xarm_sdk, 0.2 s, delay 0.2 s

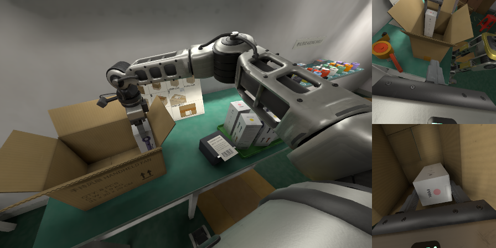R 499 -23 170, 0 0 -100, 100 0 0, 73. L 423 395 276, 4 -82 -58, -100 -5 0, 0. Base. Head -26 44. Camera 114 -36 522, 65 -31 -69, -43 -90 0
right.set_servo_cartesian([498.9, -23.0, 170.1, 179.7, 0.0, 89.7])
right.set_gripper_position(561)
left.set_servo_cartesian([423.4, 395.5, 275.6, -180.0, -54.8, -87.1])
left.set_gripper_position(0)
base.move(0.0, 0.0, 0.0)
head.move(-25.6, 44.0)

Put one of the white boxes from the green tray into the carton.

right.set_servo_cartesian([498.9, -23.0, 168.1, 179.8, 0.0, 89.7])
right.set_gripper_position(677)
left.set_servo_cartesian([423.5, 395.5, 275.5, -180.0, -54.8, -87.0])
left.set_gripper_position(2)
